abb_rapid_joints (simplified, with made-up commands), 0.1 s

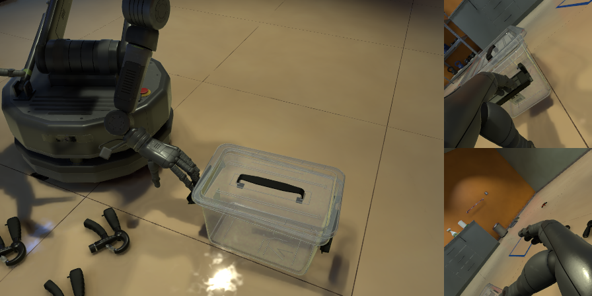R joints -6 21 -19 97 -24 40 109, 343 -64 430, 17 98 -3, 98 -17 13, 96, tips 15 -12 123, 21 106 124, 4 106 125, -13 107 122, -28 104 102. L joints 21 3 -26 45 114 65 -44, 354 300 125, 13 31 -94, -40 -85 -33, 96, tips 15 14 122, 21 -107 123, 4 -107 124, -13 -108 121, -28 -105 102. Torso joints 24. Camera 1126 407 872, -78 2 -62, 1 100 2
T_ROB_R: MoveAbsJ [-6.3,21.4,-19.0,96.6,-24.1,39.8,108.8], v10, fine, tool0;
T_ROB_R: g_MoveTo 96.0;
T_ROB_R: Set_thumb [14.9,-12.0,123.1];
T_ROB_R: Set_index [21.1,105.6,124.2];
T_ROB_R: Set_middle [3.9,106.3,125.3];
T_ROB_R: Set_ring [-12.6,106.7,121.6];
T_ROB_R: Set_little [-28.1,104.3,102.2];
T_ROB_L: MoveAbsJ [21.3,3.2,-26.0,45.4,113.5,65.5,-43.7], v10, fine, tool0;
T_ROB_L: g_MoveTo 96.0;
T_ROB_L: Set_thumb [15.1,13.7,122.4];
T_ROB_L: Set_index [20.8,-106.8,123.4];
T_ROB_L: Set_middle [4.3,-107.5,124.3];
T_ROB_L: Set_ring [-12.6,-108.0,120.9];
T_ROB_L: Set_little [-27.8,-105.3,101.5];
Set_torso [23.8];

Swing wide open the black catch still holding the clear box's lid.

T_ROB_L: MoveAbsJ [23.0,3.6,-26.1,41.5,113.4,62.1,-41.0], v200, fine, tool0;
T_ROB_L: Set_thumb [15.0,13.5,122.5];
T_ROB_L: Set_index [20.8,-107.4,123.9];
T_ROB_L: Set_middle [4.3,-107.1,124.4];
T_ROB_L: Set_ring [-12.6,-107.8,120.9];
